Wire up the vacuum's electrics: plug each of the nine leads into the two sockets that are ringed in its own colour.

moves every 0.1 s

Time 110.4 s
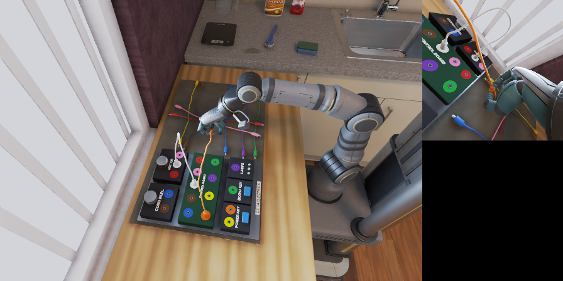C552 R500652374503600498400504506002t515528590i516547592m506538552e600620367

R511477456476493499500t502509497i502491495
R513483453476494498500t502511495i502490494
R514486452476494498500t502512495i502489493
R514491453476494498500t502512494i500487492
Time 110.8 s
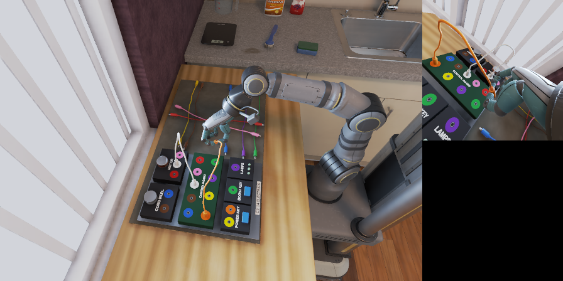C552 R503645358506596472400505497001t515529590i519547592m506538552e602620367

R514497453475493498500t502508497i499491495
R513505451475493499500t502505498i500494497
R513514449475494499500
R513524447476494499500
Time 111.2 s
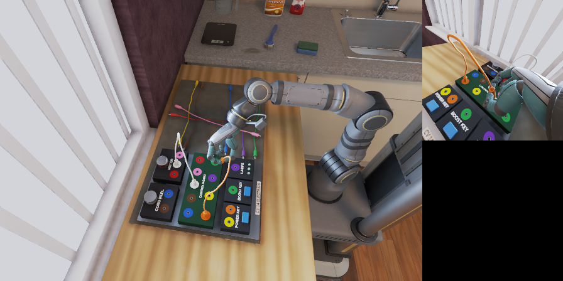C552 R508646341510584447401504488002t515529590i517547592m506538552e606619368

R512532448476494498500
R511535452478495498500
R509533459481496499500
R508526468485497499500
